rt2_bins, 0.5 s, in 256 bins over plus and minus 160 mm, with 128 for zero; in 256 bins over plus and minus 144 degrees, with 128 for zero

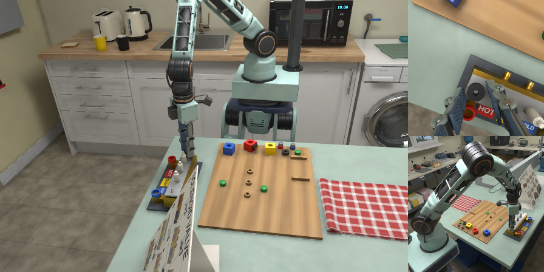R 474 -189 86, 0 -1 -100, 74 68 0, 36. Base. Camera 1386 148 709, -82 -25 -51, -26 96 -5

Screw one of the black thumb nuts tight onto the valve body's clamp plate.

0 128 128 128 128 128 155 189 128 128 128
